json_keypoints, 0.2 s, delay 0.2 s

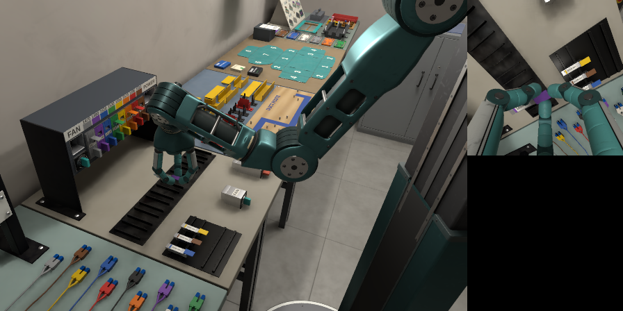R 464 -125 135, -3 2 -100, -2 100 2, 12, tips 0 -15 153, 11 6 152, -13 8 152. Base. Camera 395 551 684, -8 -81 -58, -100 4 7
{"arm": {"points": [468.2, -127.2, 254.5, 464.6, -140.9, 134.3, 464.1, -108.7, 135.0], "thumb": [0.0, -14.9, 152.8], "index": [11.1, 6.4, 151.8], "middle": [-13.5, 7.8, 151.8]}, "base": [0.0, 0.0, 0.000]}

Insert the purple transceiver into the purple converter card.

{"arm": {"points": [539.8, -162.7, 306.1, 540.4, -172.2, 186.1, 539.3, -152.1, 186.1], "thumb": [0.0, -9.2, 150.2], "index": [7.5, 4.6, 150.2], "middle": [-9.5, 3.8, 149.8]}}
